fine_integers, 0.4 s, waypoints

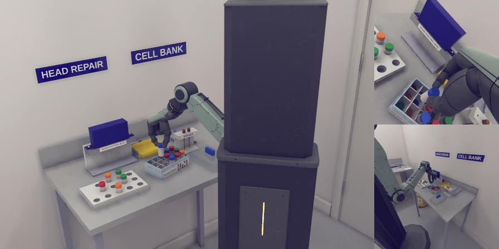R 263 432 128, 0 0 -100, 36 93 0, 8, tips 20 36 148, 21 74 149, 8 54 76, -13 52 67. Base. Camera -1081 -27 821, 89 23 -40, 23 -97 -4
26336,43173,12833,-5758,-30878,-23,840,1970,3638,14784,2102,7374,14948,815,5403,7610,-1348,5219,6741,0,0,0

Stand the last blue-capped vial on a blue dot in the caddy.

26223,43183,9272,-5778,-30980,-107,0,2041,4450,14563,2203,6514,14710,806,5329,7655,-1347,5228,6744,33,-1,2
